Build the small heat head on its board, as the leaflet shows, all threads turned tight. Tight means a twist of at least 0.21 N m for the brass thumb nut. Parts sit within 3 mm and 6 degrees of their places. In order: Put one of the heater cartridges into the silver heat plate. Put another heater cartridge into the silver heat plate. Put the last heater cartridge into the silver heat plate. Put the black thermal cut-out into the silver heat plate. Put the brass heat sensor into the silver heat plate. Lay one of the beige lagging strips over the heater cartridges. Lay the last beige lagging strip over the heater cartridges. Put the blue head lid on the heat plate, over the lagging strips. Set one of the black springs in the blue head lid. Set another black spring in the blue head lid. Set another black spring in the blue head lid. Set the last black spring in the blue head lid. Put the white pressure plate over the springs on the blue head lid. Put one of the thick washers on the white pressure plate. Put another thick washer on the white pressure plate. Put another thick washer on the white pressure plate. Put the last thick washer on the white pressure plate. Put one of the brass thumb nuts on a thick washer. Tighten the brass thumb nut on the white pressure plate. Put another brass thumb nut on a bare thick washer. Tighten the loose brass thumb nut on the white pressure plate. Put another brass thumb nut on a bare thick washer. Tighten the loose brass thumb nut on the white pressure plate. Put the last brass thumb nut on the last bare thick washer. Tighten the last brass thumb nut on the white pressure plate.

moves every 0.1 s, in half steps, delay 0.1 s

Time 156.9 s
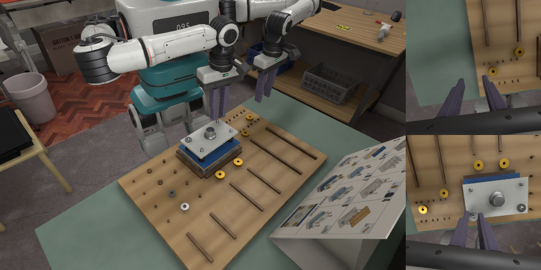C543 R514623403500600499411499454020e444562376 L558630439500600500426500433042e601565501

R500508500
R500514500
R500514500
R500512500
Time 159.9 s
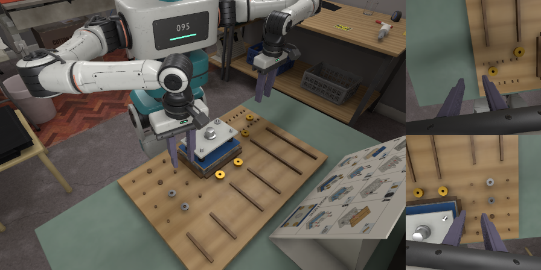C543 R488627359500600501411500454036e414569372 L558630439500600500426500433042e601565501

R473544454
R484534470
R490522483
hold
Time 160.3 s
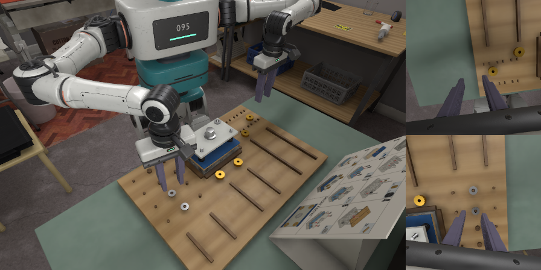C543 R481637347500600501411500454036e410573372 L558630439500600500426500433042e601565501

hold
hold
hold
R500514500
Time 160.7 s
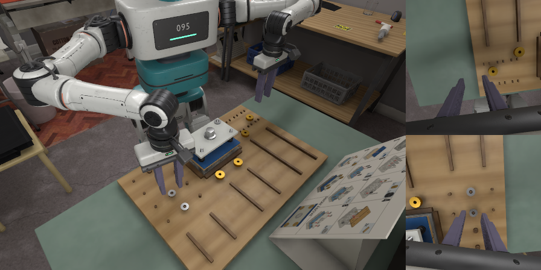C543 R480639346500600500411500454036e410574372 L558630439500600500426500433042e601565501

R500530500
R500534500
R500528500
R500514500
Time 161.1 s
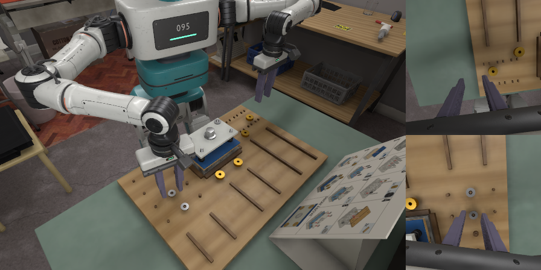C543 R481644346500600500411500454036e410576372 L558630439500600500426500433042e601565501

R500504500
hold
R500500500500500500481
hold
hold
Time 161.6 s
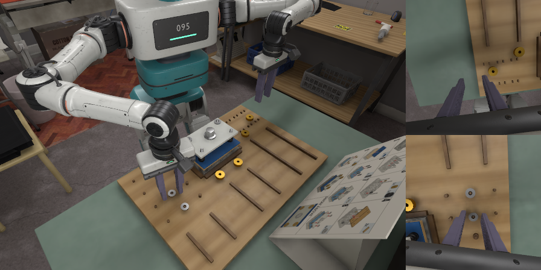C543 R480645346500600500411500454036e410577372 L558630439500600500426500433042e601565501

hold
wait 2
R500492500
R500478500
R503460504
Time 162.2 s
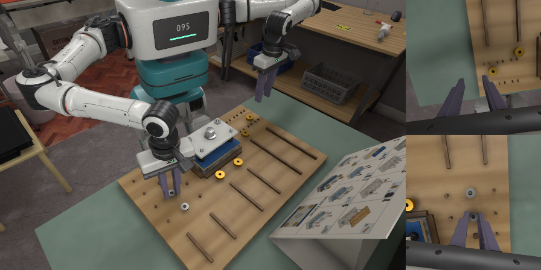C543 R480645346500600500411500454021e410577372 L558630439500600500426500433042e601565501

R509440511
R519430523
R534432538
R546444554e532468500
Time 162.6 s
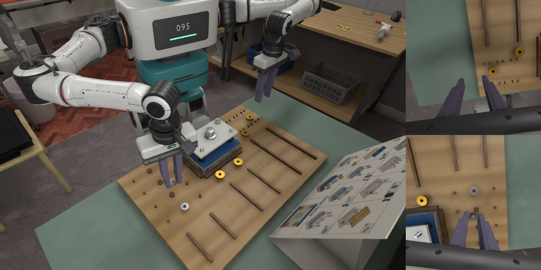C543 R483633349500600500411500454021e411572372 L558630439500600500426500433042e601565501

R552460565e544472499
R554476567e548482500
R553488563
R544494552
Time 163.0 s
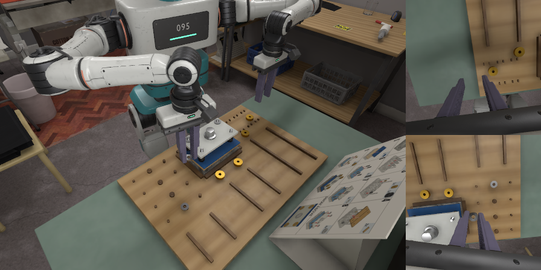C543 R492624360500600500411499454021e420566372 L558630439500600500426500433042e601565501

R532498538
R518500520
R507502507
hold
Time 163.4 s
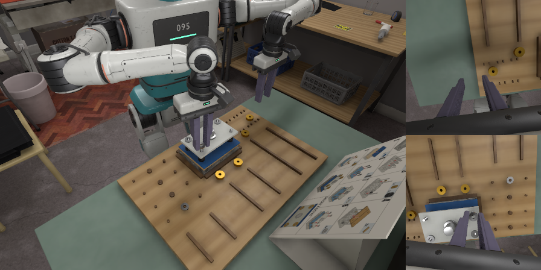C543 R501623370500600500411500454021e427565372 L558630439500600500426500433042e601565501

R500500500
hold
R500504500
R500512500
R500516500
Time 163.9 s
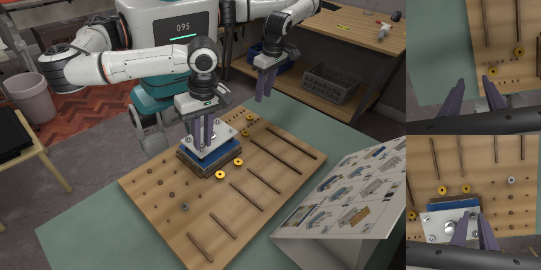C543 R501623371500600500411500454021e427565372 L558630439500600500426500433042e601565501

R500512500
R500512500
R500516500
R500516500
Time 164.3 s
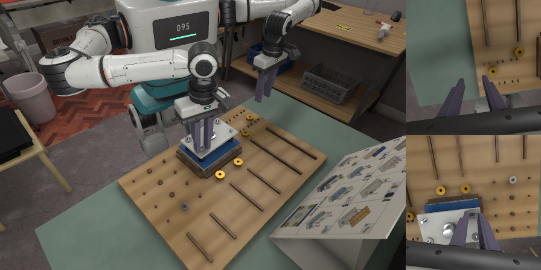C543 R501626371500600500411500454021e427567372 L558630439500600500426500433042e601565501

hold
hold
hold
R500500500500500500512
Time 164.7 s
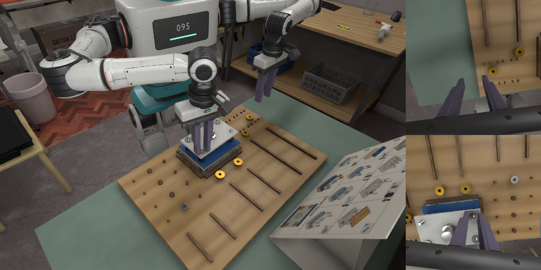C543 R501628371500600500411500454020e427568372 L558630439500600500426500433042e601565501

hold
hold
hold
hold
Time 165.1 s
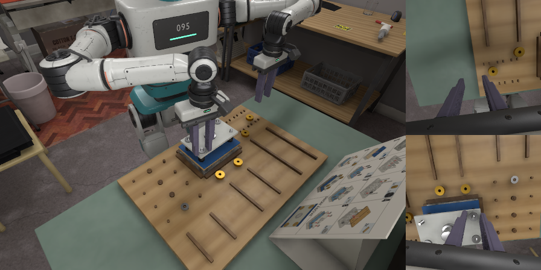C543 R501628371500600500411500454032e427568371 L558630439500600500426500433042e601565501

hold
R500490500
R498476498
R496468487
R490470469
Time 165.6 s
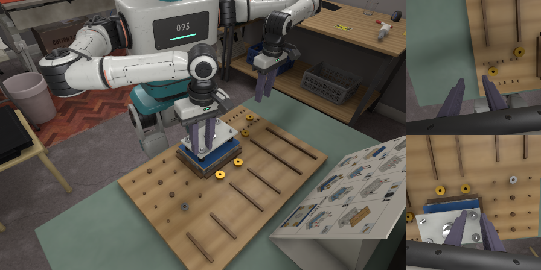C543 R501627371500600500411500454032e427567372 L558630439500600500426500433042e601565501

R483482443500500500504
R475502422
R471524412
R471540410
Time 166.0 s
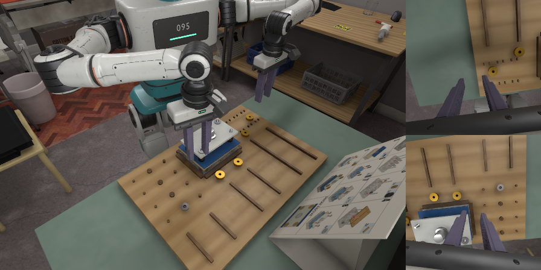C543 R497622359500600500411500454036e424566372 L558630439500600500426500433042e601565501

R474550416
R479556429
R485552446
R490542465
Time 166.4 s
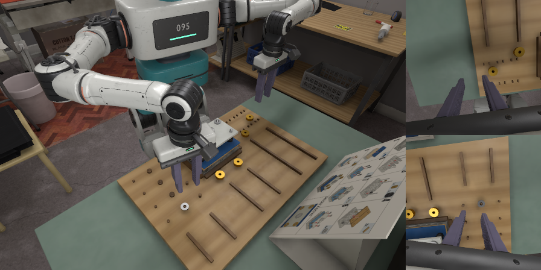C543 R492632341500600501411501454036e423571371 L558630439500600500426500433042e601565501

R494526481
R499510494
hold
R500500500
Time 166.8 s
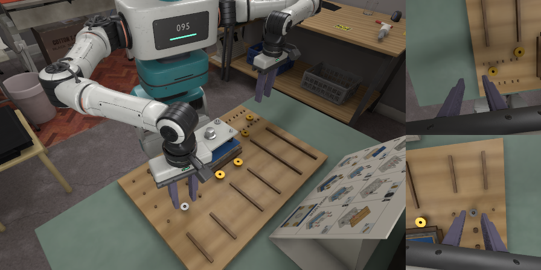C543 R490638336500600500411500454036e424574371 L558630439500600500426500433042e601565501

hold
R500508500
R500522500
R500532500
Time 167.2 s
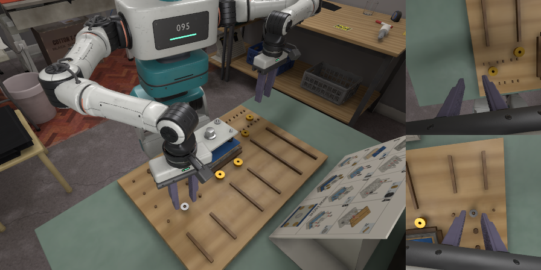C543 R490639336500600500411500454036e424574371 L558630439500600500426500433042e601565501

R500530500
R500520500
R500510500
R500502500
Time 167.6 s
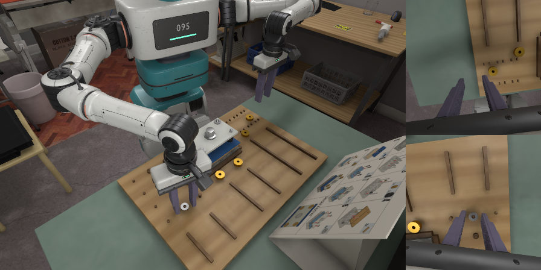C543 R490645336500600500411500454036e424577371 L558630439500600500426500433042e601565501

hold
R500500500500500500481
hold
hold
hold
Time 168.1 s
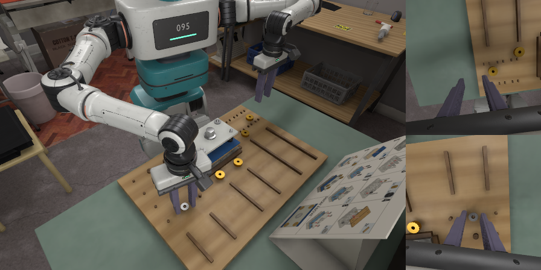C543 R490646336500600500411500454022e424577371 L558630439500600500426500433042e601565501

hold
hold
R500490500
R502474502
R508456513
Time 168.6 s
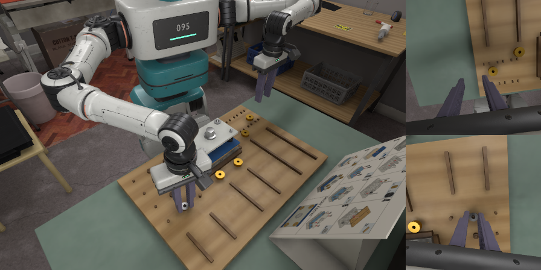C543 R490645336500600500411500454021e424577371 L558630439500600500426500433042e601565501

R518442530
R532438552e514466502
R542448570e522466503
R546460580
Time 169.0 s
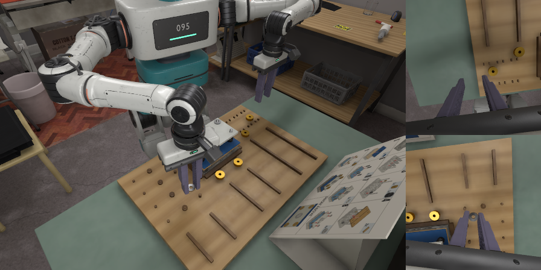C543 R495632344500600499411500454021e425571371 L558630439500600500426500433042e601565501

R552470585
R552476587
R553482589
R553486589502500500500
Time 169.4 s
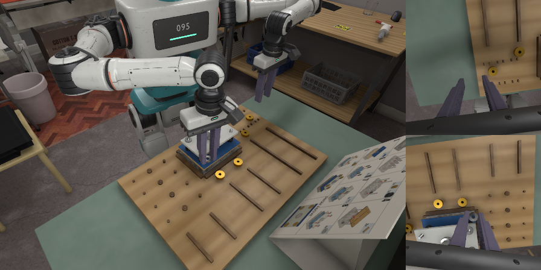C543 R507625363500600499411500454021e431567372 L558630439500600500426500433042e601565501

R553488589
R552492585
R550494581
R542496568
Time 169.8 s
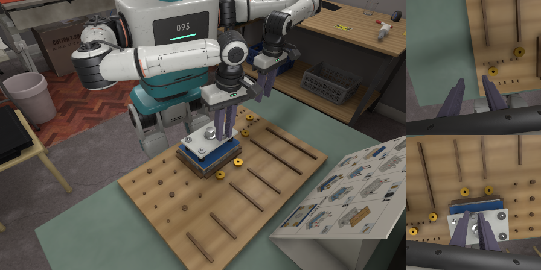C543 R517623380499600500411499454021e443565375 L558630439500600500426500433042e601565501

R528498548
R517500528
hold
R502500502
